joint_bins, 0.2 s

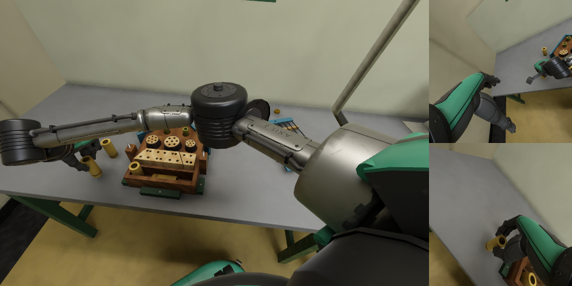R joints 84 -5 -92 71 42 -87 93, 531 133 88, 1 1 -100, 97 -24 0, 23, tips 15 29 124, 24 66 125, 6 67 125, -10 43 56, -22 42 51. L joints 107 85 -61 117 94 -91 24, 410 330 396, 0 0 -100, -99 16 0, 96, tips 15 12 123, 21 -106 124, 4 -106 125, -13 -107 122, -28 -104 102. Torso joints 272. Base. Head -28 43. Camera 114 -39 504, 58 -34 -74, -46 -88 4

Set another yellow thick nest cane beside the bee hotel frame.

126 129 127 128 126 130 129 20 128 128 128 128 129 128 128 128 128 128 128 128 128 128 128 128 127 128 128 128 128 129 255 128 128 128 128 128 128 128 128 128 128 128 128 128 128 128 128 128 128 128 128 128
